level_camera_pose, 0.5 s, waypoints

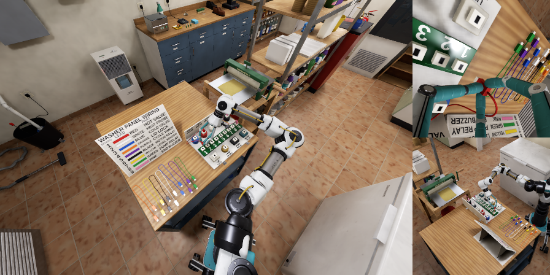R -18 775 481, -42 83 -38, -62 -56 -54, 6, tips 0 -3 197, 12 6 199, -11 5 199. Base. Head -71 56. Camera 901, 0 83 56, 100 0 0
R495694370458583462438444446006t500500500i500500500m500500500 B500500500 E500500

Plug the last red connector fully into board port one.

R496704372458583463438444445003t500504499i477495491m524495490
